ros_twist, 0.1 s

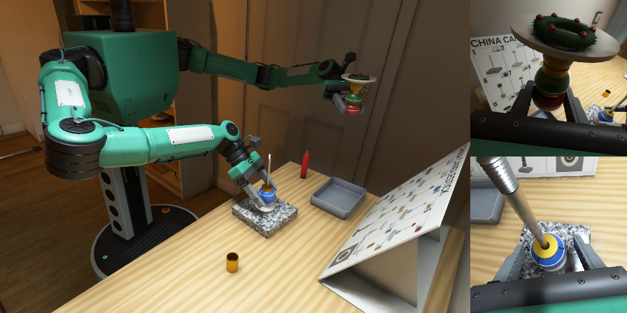R 674 -99 77, 70 1 -71, 1 -100 0, 76. L 816 144 295, 54 -79 -30, -83 -56 1, 45. Base. Camera 911 -691 541, -44 76 -48, 86 51 2

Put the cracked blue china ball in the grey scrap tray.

right_twist: {linear: {x: 0.006, y: -0.001, z: 0.000}, angular: {x: 0.00, y: 0.00, z: 0.00}}
right_gripper: {position: 0.036}
left_twist: {linear: {x: 0.000, y: 0.000, z: 0.000}, angular: {x: 0.00, y: 0.00, z: 0.00}}
left_gripper: {position: 0.035}
cmd_vel: {linear: {x: 0.000, y: 0.000}, angular: {z: 0.00}}
